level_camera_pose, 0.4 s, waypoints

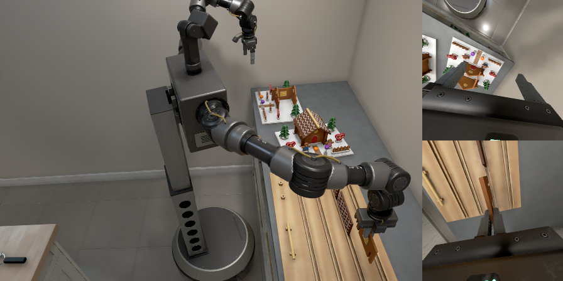R 440 989 556, 0 100 0, 100 0 -3, 6. L 133 856 1627, 0 100 0, -26 0 97, 110. Base. Camera 1189, -7 67 74, 100 10 0
R610747389500600500600500497006 L533714657500600500474500597110 B500500500

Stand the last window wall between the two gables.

R610747389501600499600499496004 B500500534
